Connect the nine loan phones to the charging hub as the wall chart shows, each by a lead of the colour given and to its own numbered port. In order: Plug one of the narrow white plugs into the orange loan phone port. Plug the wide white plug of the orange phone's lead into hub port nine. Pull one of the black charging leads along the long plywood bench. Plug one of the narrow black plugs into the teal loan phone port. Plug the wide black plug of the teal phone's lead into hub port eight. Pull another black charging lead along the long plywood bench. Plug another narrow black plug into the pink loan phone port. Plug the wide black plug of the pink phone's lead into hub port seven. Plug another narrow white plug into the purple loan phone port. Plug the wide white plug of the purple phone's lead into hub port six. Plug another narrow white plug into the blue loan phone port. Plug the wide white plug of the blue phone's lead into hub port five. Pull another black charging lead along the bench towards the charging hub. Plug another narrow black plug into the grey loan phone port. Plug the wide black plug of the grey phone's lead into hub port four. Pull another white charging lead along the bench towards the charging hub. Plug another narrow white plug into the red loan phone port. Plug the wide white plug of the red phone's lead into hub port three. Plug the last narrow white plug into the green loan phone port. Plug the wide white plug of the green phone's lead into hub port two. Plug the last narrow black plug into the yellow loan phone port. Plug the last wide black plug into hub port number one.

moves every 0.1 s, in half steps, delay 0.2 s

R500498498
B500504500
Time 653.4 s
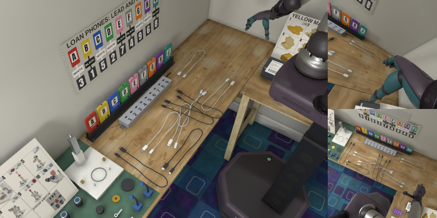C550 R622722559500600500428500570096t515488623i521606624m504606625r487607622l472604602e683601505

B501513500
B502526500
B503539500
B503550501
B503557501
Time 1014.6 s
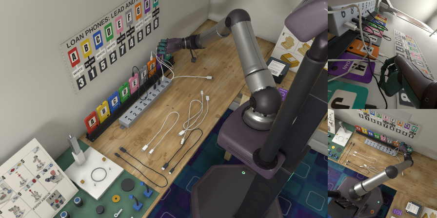C550 R497751569419525552443482420000t518541605i521550607m506544566r490540559l479540553e581675512

Rm500501498r500501499l500501499
Rt500504498i499495497m500501500
R504500497t500499500i498501499m500499504r500499502l501499502
Rt500493502i498508500m500501507r500499506l501498506
Rt500491501i498511500m500499510l501497505
R502496498t501491502i498512501l500499505
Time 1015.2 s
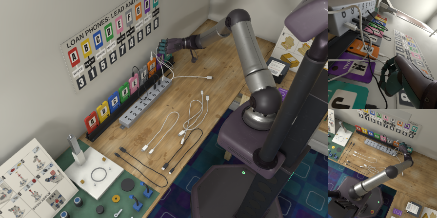C550 R497752569419525552443482420000t517541605i520551607m506544564r490541557l478541552e581675512

R502494498t500494500i498508500r500500502e508498500
R502494498t500498500i499505500r500500502
Rr500500502l500500501
Rt500501500r500500502
hold
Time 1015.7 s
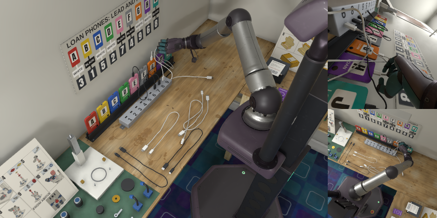C550 R497751569419525552443482420008t518531606i518564607m506543574r490540564l479539559e582675512

Ri500500501
R502498498i500499501
R503498495t500495500i499504500
R520492488i499505500
R538488476i499505500
R567488467502496500500t499497500i499503500
R590496458504488497500
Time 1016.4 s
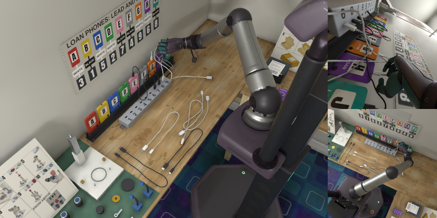C550 R498751568419525552443482420012t518528606i517567608m506543574r491540566l479539559e583674512

R610512458506478497500t500499500i500499500
R619528461506470491500i500498500
R612538468497464474500i500497500
R597542477487464454500
R578540483480466437500
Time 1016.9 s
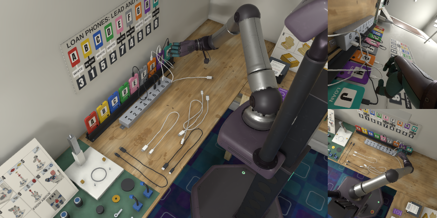C550 R515751561415526545450486414015t517526606i517569608m506543574r491540566l479539559e590669511

R565536488478468429500
R557534491479470425500
R551532492481474422500
R546532493483476420500
R544532494485478419500
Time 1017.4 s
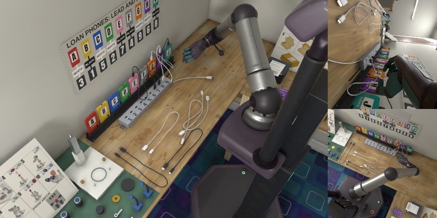C550 R532761556424561520467491406014t517526606i517567608m506543574r491540566l479539559e584669509

R542534494487478419500
R540534494488480419500
R540534494490480418500
R538534495490480418500
R538536495492482418500e434578496
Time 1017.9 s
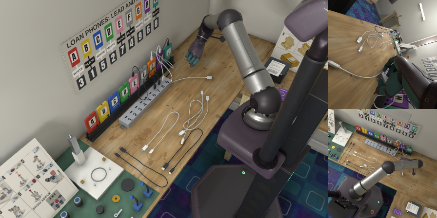C550 R543769554466594502479495402014t517526606i517567608m506543574r491540566l479539559e570674508

R540540494494482418500e429594493
R542542494498484417500e424606486
R542546494499484421500e425622482
R542550494500486435500e446612484
R542552494499490453500e469592490
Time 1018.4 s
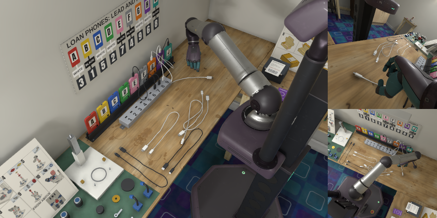C550 R553777553523597496490498401014t517526606i517567608m506543574r491540566l479539559e555690506

R534540496501494473500e485558495
Re491532496
hold
hold
hold
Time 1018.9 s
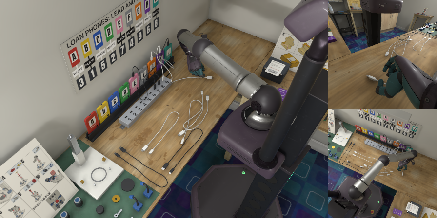C550 R562786553552585498496500400014t517526606i517567608m506543574r491540566l479539559e548706504

hold
R509506482500502500500i500498499
R518512466500504500500t500503499i501496498m500500499r500500499l500500499
R524516455500506500500t499501500i500499500m500500501r499500500l501500500
R525516450500506500500t500503499i501497499m500500499r500500499l500500499
R525518450500506500500t500500501i500500501m500500501r500500501l500500501
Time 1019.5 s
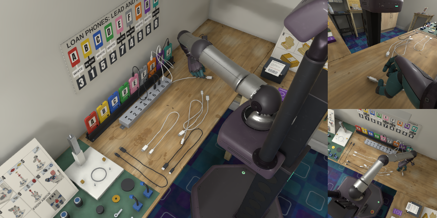C550 R563787551553585498496500400013t517526606i517566607m506543574r491540566l479539559e546705503

R524520453500506500500t500503499i500497499m500500499r500501499l500500499
R518522466t500501500i500499500m500500501r500500501l500500501
R511526484t500504499i500496499m500500499r500500499l500500499
R507520505t500501500i500499500m500500501r500500501l500500501
R506514523t500500501i499501501
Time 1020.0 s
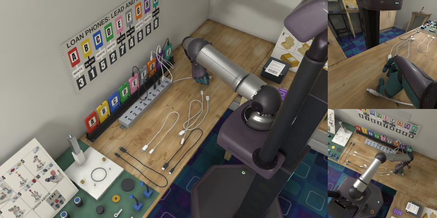C550 R567791541553585496492500400008t517530606i518563607m506543574r490540565l479539559e542701498

R504506534
R505502538i500502501
R505500536t500499500
R505498536
R505498536
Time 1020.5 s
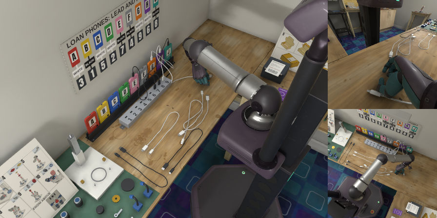C550 R568794545553585495491500400008t517530606i518564608m506543574r490540566l478539560e545706502

R504500534
R505500524
hold
R503498504
hold
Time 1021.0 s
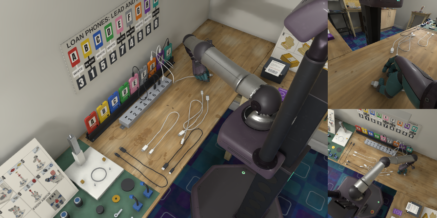C550 R569794552553585495491500400009t517530606i518564608m506543574r490540566l478539560e550711506

hold
hold
hold
R498500502
R497500507
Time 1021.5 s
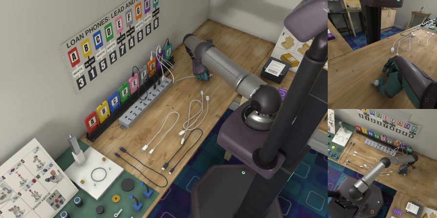C550 R569794553553585496491500400009t517530606i518564608m506543574r490540566l478539560e551712506

R498502511
R498504513
R502506512
R502506510
R502508508
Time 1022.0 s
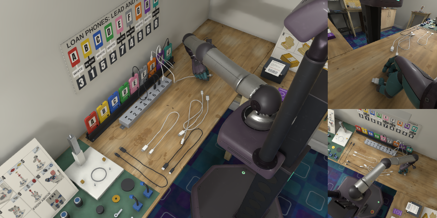C550 R569795555553585495491500400008t517530606i518564608m506543574r490540566l478539560e553714507

R503510506
R502510502t499497502
R502512500
Rt498495503
Rt497495504
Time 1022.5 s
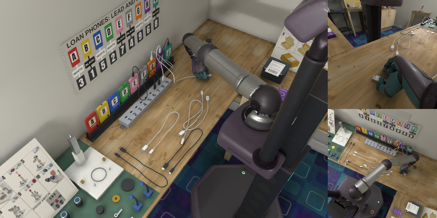C550 R569795556553585496491501400006t519533604i518564608m506543574r490540566l478539560e555716509

Rt496494505
Rt495493505
Rt494493505
Rt494492505
Rt493487505i499503500
R504506499t492486505
R500500500t492485505
R494494501t492488504
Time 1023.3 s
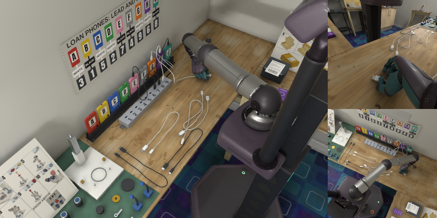C550 R568795556553585496491501400007t520532605i518565608m506543574r490540566l478539560e555716509

R488486500t493490502
R482476499t494493501
R480468500t501503500
R479460498t505508499
R484468499t505508498
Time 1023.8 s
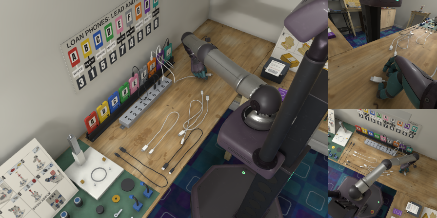C550 R567793557553585496491500400022t512517608i517567608m506543574r490540566l478539560e555716509

hold
R496490499
hold
hold
hold
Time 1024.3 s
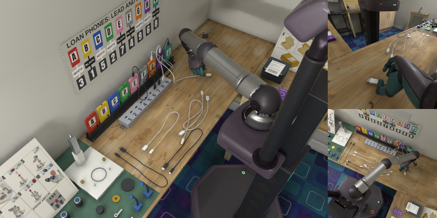C550 R563788557553585496491500400014t517526607i517567608m506543574r490540566l478539560e554713508

R495492505500488500500
R488486510500476500500
R487486509500476500500
hold
hold
R502498500
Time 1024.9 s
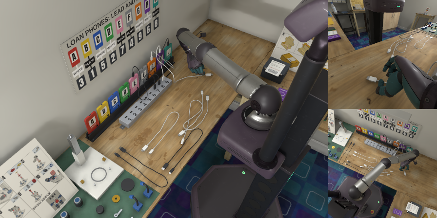C550 R562786559553585500500500400014t517526607i517567608m506543574r490540566l478539560e552713507

hold
hold
R523516502
R541530502
R547540503
R537538501e506530501
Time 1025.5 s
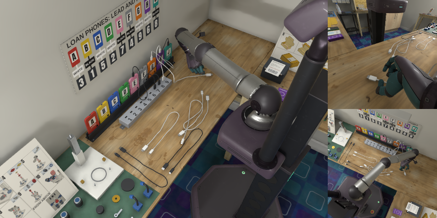C550 R562786559553585502503500400014t517526607i517567608m506543574r490540566l478539560e552713507

R520534500
R508530498
R502524498
R502520498
hold
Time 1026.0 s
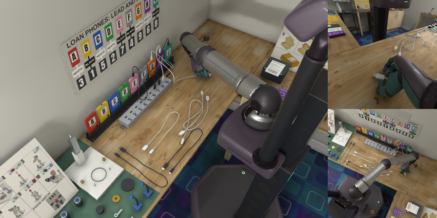C550 R568794560553585502503500400014t517526607i517567608m506543574r490540566l478539560e553718508

hold
Rt500497500i500499500
Rt500500499i501496498m500500498r500500499l501500499
Rt500504498i501494497m500500497r500500497l501500497
Rt500507498i501493497m500500497
Rt499500501i499504502m500500502r500500501l500500501
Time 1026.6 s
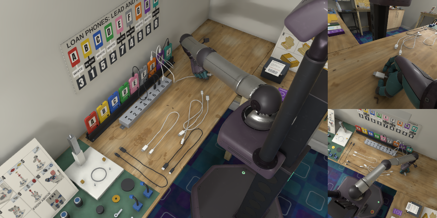C550 R568797560553585502503500400014t517525606i517566607m506543574r490540566l479539560e554721508

Rt500502502i500498503
hold
Rt500503501
Rt500504500i500495500
Rt500504500i500495500
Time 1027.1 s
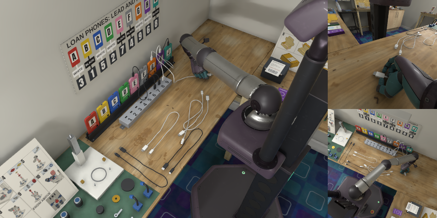C550 R568796560553585502503500400007t517530606i518562608m506543574r490540566l479539559e554721508

Rt500500499i500499499
Rt500503498i501496497m500500498r500500499l500500499
Rt500506497i501494496m500500497r500500497l501500497
R502498498t501508497i502492496m500500497
R502494498m500500497r500500497l501501497
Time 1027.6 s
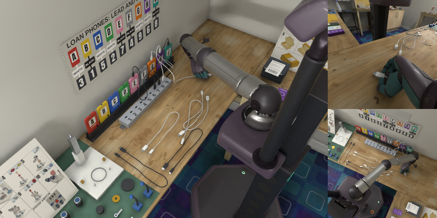C550 R568797560553585502503500400004t518531606i518559608m506543574r490540566l479539559e554721508

R502486498m500500497r500500497l501500497
R502476498t500505498i500494498m500500497
R502466498t500503499i500496499m500500497r500500497l500500498
R502458498m500500497
R502460500m500500497r499501498l500501499
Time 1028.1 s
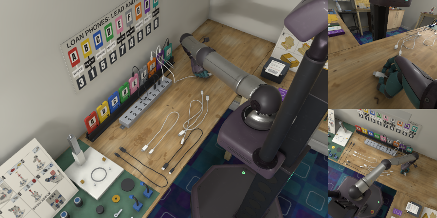C550 R568795560553585502503500400003t518533606i519559608m506543569r490540561l480539555e553719507

R502474498i500496498m500501498l500501499
R500486498
hold
Rr500502499
hold
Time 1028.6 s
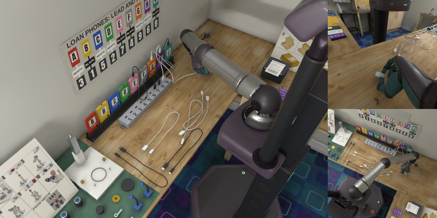C550 R569789560553585502503500400004t518533607i518559608m506544565r490541558l479540553e551714506

R499494496500500502500
R486476489501500514500
R469456475501498528500
R441444458503498548500
R420444442506498562500
R404452433508498572500i501495497
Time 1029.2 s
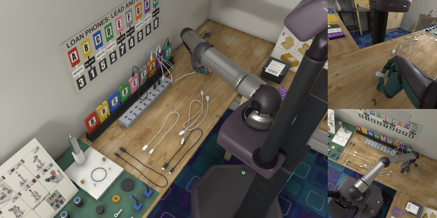C550 R566786558548588502503501400004t518533607i518559608m506544565r490542558l479540553e549709505

R394460427508500574500t500504498m500500499l500501499e487364443
R392466425510504575500i501494497m500501499r500500499
R390470423512512573500t500506497i502493497m500501498
R388474424514520573500i502492496r500501499
R385478422516524572500t500507496r500501499l500500499
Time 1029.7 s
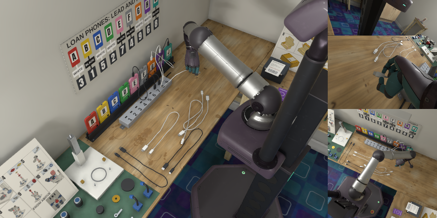C550 R546778546502600507502507400004t518532607i518559608m506544564r490542557l478541552e543682493

R383484423520528572500
R383486423523530569500
R382490425527532566500
R382494425530534563500
R382502429536534560500
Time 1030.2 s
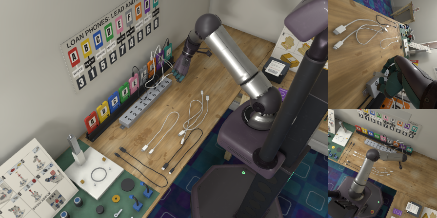C550 R520773531456587523480516403004t518533606i519559608m506545563r490543556l478541551e547662483

R388510434536532552500
R400520446532526541500
R415528461526518528500
R435534478516510517500
R451532491
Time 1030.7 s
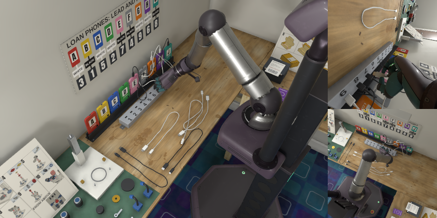C550 R495773518436556552452523416004t517533606i519559608m506545563r490543556l478541551e548656477

R471524497503502504500t500505497i500493496
Rt500503498i500495497
Rt500502499i500496498l501500501
Rm500499501r500499501
Rm500499502
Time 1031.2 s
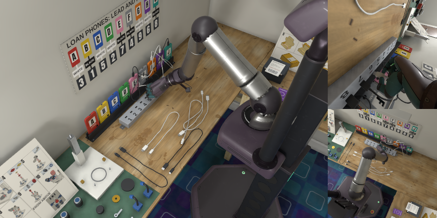C550 R485778516435548559446525420004t517533606i518559608m506545563r490543556l478541551e542662477

Rl500500501
hold
hold
R504498501
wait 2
R502498502
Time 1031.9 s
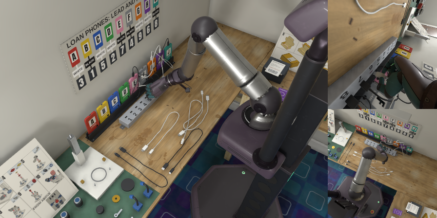C550 R484778516435548559446525420004t517533607i518559608m506544565r490542557l478541552e542662477

R503500504498500500500
R505506505494500503500
R505508505493502503500
R505510503
hold
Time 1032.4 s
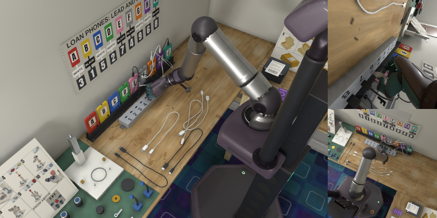C550 R485779517434548558446524419004t517533607i518559608m506544565r490542557l478541552e542662478

R502504500498500500500
R502502500494500503500
R502500500491500506500
R502498502488500510500
R504498501484500513500
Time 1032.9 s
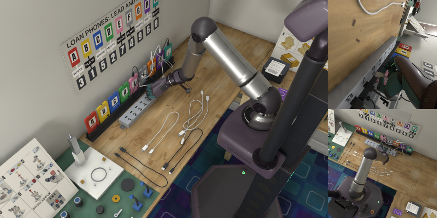C550 R485780517434549557445520419004t517533607i518559608m506544565r490542557l478541552e542664480

R505500503482500514500
R507500505480498514500
R507500505482498512500
R507502507484500511500
R505504505487500509500
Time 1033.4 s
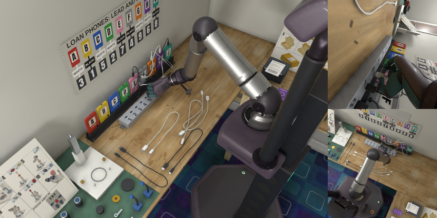C550 R485780517430550551444506417004t517533607i518560608m506544565r490542557l478541552e544667485

R505504505491500508500i501495497
R503504504493500505500t501505498i501494498
Ri501493497m500501499l500500499
Rt501506497i501492497m500501498r500501499
R502502502t502507497i502492496
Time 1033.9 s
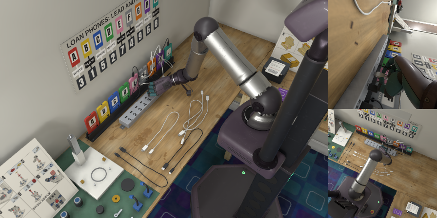C550 R486781518427550547444496417004t517533606i518560608m506544565r490542557l478541552e546670489

Ri502491495
Rt502508496
Rt502510495i502489494
Rt502516491i503483490m500500501
Rt503521488i504479487
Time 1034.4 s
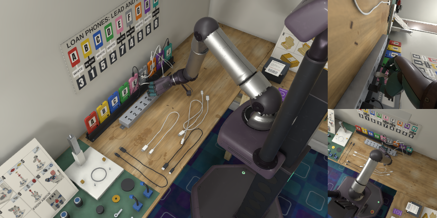C550 R486781518427550547444495417004t517533606i519560608m506545563r490543556l478541551e546671490

R502504502502502500500i504479486
R502506502502506500500m500500499
R502508502500512500500t503521487
R502510502500516500500
hold
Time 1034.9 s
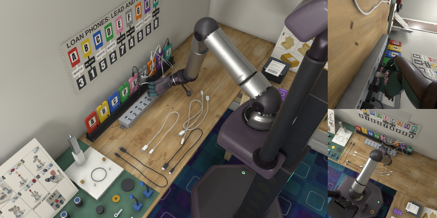C550 R486781518428549548443496418004t517533606i518560608m506545563r490543556l478541551e546671490

R504510501
R505510503502494500500
R507510503502486500500
R507510503500486498500
R505510503500492498500
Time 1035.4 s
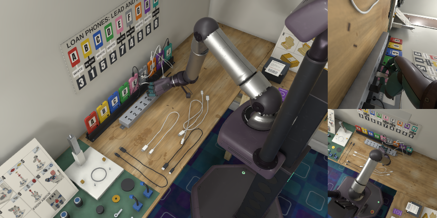C550 R486781518429549551440495420004t516533606i518560608m506545563r490543556l478541551e546671490

R505510503
hold
hold
R505508503502506500500
R505508503500512500500
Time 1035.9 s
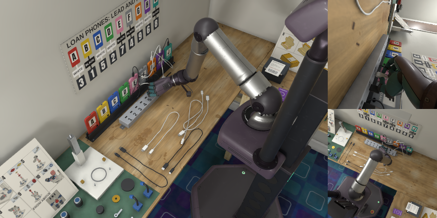C550 R486782518427549547444495418004t516533606i518560609m506545563r490543556l478541551e546672490

R505508503500516498500
R505508503500516498500
R505508503502508498500
R506508501502498500500
R507506503502488500500
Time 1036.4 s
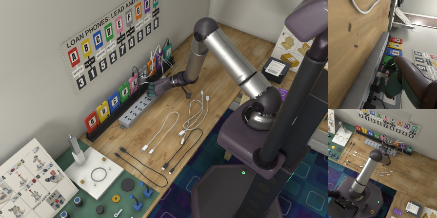C550 R486782518431549553438495422004t515533606i518560608m506545563r490543556l478541551e546671490

R507506503500484500500
hold
hold
hold
hold
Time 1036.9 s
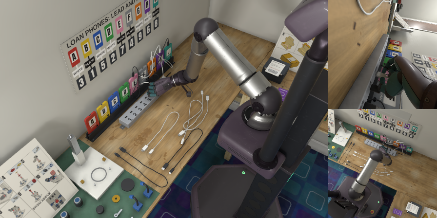C550 R486782518427549548443495418003t515534606i518560609m506545563r490543556l478541551e546672491

hold
hold
Rt506520488
hold
Rt505517491i504482489
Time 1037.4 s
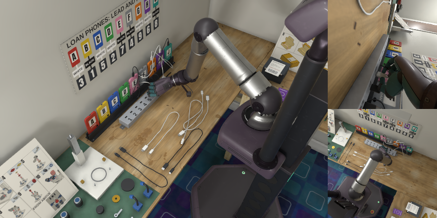C550 R486782518427549547444495418003t515534606i518560609m506545563r490543556l478541551e546672491

R502502498t501507497i501493497
R501498496500500500500t500499500i500501500
Rt500497500i500503500
R502496498t500495501i500505500
R500488500t500493501i499507499m500499505r500499502l501499503
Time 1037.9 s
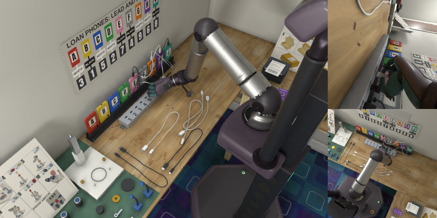C550 R486782518427549547443495418005t515533606i518561609m506545563r490543556l478541551e546672491

R496480503500502502500t501494501i499504499m500498507r500497504l500499503
R495478505500516500500t502495500m500498507r500498506l500499503
R493478505500534500500i500499500m500500506r500499503l501499505
R496484503502550498500m500500504r500500502
R498488498502558498500t500503500m500501503r500500502l501499504
